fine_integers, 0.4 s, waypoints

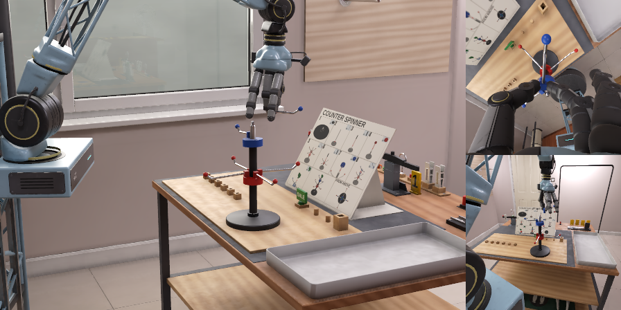R 698 142 352, -4 2 -100, -38 -93 0, 8, tips 0 -17 175, 30 96 176, 0 14 177, -30 99 175. Base. Camera 564 -1870 702, 1 97 -24, 100 -1 -1
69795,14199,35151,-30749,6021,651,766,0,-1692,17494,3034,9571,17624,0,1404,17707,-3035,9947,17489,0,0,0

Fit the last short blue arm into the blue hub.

66772,11969,33369,-27419,15266,645,0,0,1,16772,3034,9559,17633,0,-1174,16394,-3034,9927,17500,-34,0,7
